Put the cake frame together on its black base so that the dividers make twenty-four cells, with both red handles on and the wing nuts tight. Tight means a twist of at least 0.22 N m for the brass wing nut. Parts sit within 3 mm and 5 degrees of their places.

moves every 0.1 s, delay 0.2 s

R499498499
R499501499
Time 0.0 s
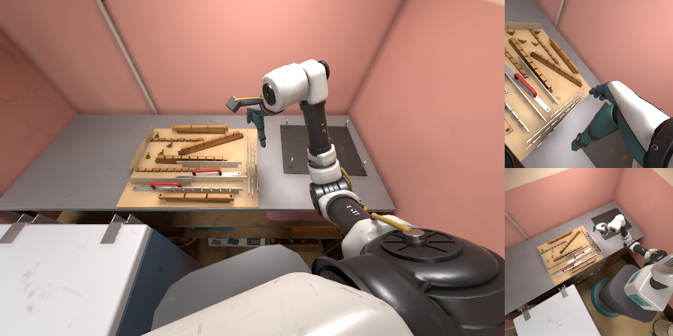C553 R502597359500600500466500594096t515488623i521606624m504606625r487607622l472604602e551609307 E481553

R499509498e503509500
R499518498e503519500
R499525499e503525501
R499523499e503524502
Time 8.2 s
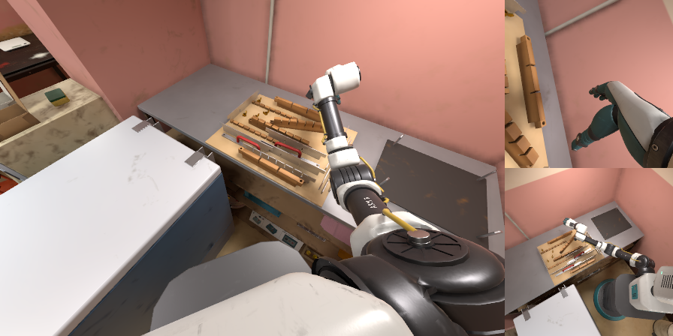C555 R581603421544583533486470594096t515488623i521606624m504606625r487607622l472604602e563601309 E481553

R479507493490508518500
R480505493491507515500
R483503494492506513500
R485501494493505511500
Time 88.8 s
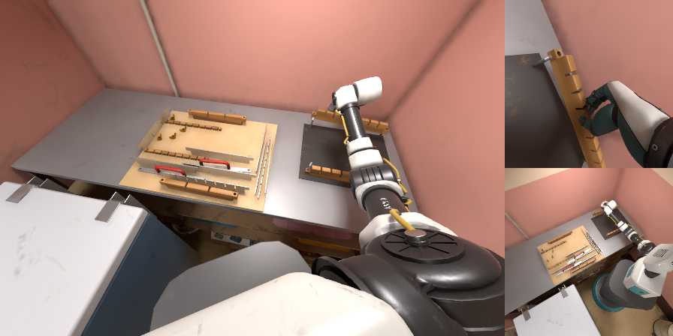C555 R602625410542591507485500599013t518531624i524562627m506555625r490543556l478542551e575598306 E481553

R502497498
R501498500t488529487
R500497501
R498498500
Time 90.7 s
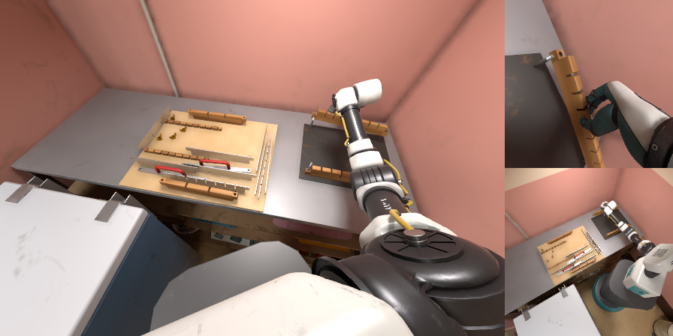C555 R602627410541591507484499599015t516530624i526563627m507556626r490543556l478542551e575598305 E481553

R500488497
R500488497
R500489497
R500492498500497500500
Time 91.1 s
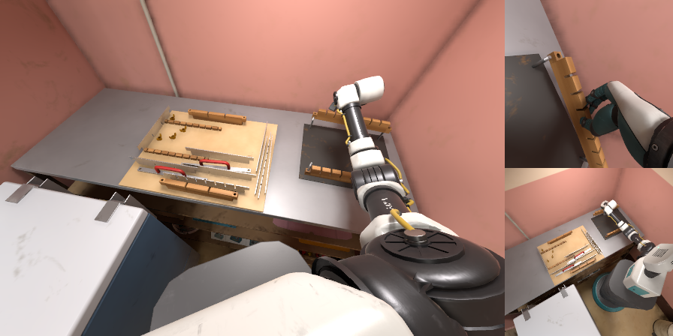C555 R602624409541591507484500599015t516530624i526563627m507556625r490543556l478542551e576598305 E481553

R499496498500496500500
R499499497500496499500t491530487i493473489m499491496
R498500496501495499500
R497500496501495500500i493476491
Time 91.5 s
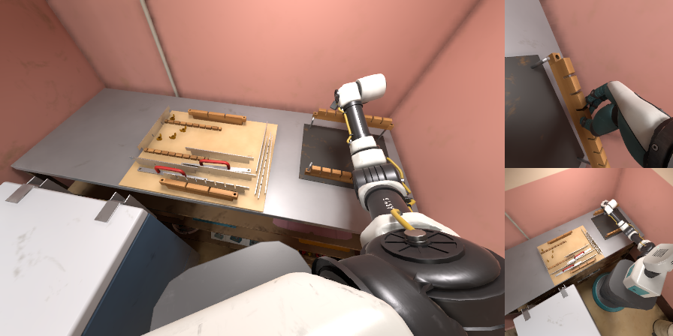C555 R602623410541591508483499598015t516530624i526563627m507556625r490543556l478542551e576597305 E481553

R496501496500494500500
R496502496499494500500
R497502497500495500500i494472488
hold
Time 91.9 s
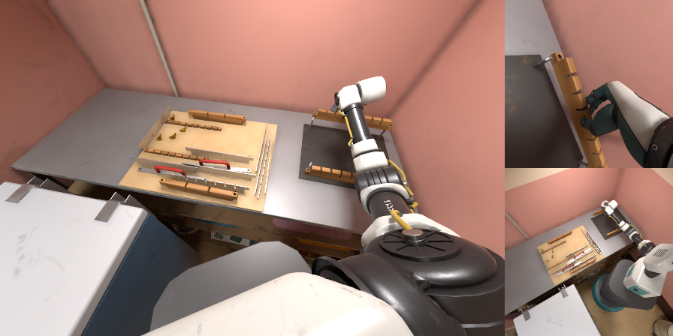C555 R602623410542590511479498598015t516530624i525564627m506556625r490543556l478542551e577598304 E481553

hold
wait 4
R499498498
R499497498
R499497497499497501500
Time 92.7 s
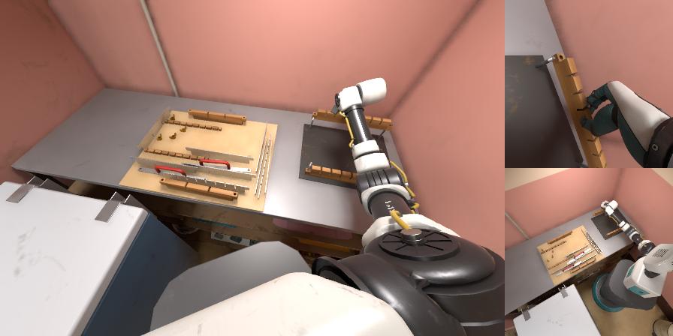C555 R601624410542590513477497597015t515530624i524564627m506556626r490543556l478542551e578598303 E481553

R499498497499496501500
R499498497498496501500
R499499497498496502500i496473489m500492496
R498499497498496502500
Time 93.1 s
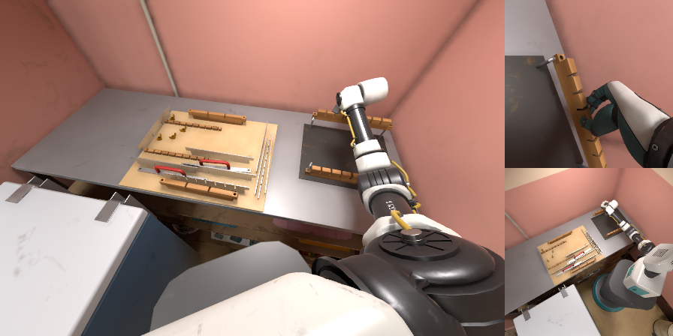C555 R601624409541590513475498597015t515530624i523564627m506556626r490543556l478542551e579598303 E481553

R498500497498496502500
R497501497498495502500
R497501496498495502500i494474489m499494497
R496501496498495502500
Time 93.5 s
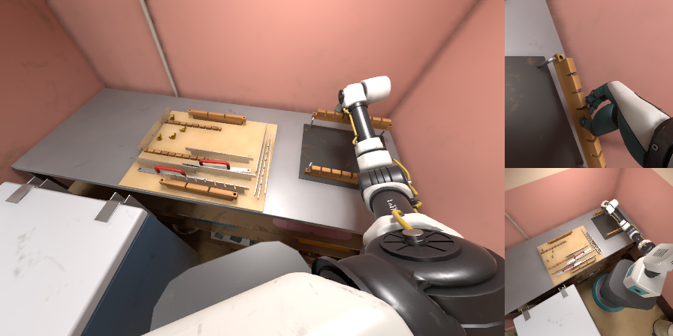C555 R601624410538592512473498596015t518530624i526564627m507555625r490543556l478542551e579597304 E481553

hold
hold
R495502496t487531486m500497499
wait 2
R495501496
